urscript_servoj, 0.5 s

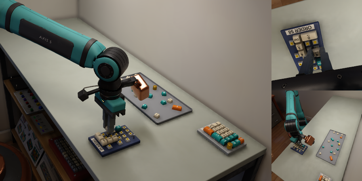R joints 46 3 102 0 75 -52, 489 -447 46, 0 0 -100, -10 99 0, 17. Camera 138 -1164 658, 45 73 -51, 87 -48 8
servoj([0.8080, 0.0501, 1.7842, 0.0040, 1.3035, -0.9100])
rq_move(216)

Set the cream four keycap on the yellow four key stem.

servoj([0.8090, 0.0511, 1.7960, 0.0041, 1.2896, -0.9112])
rq_move(255)
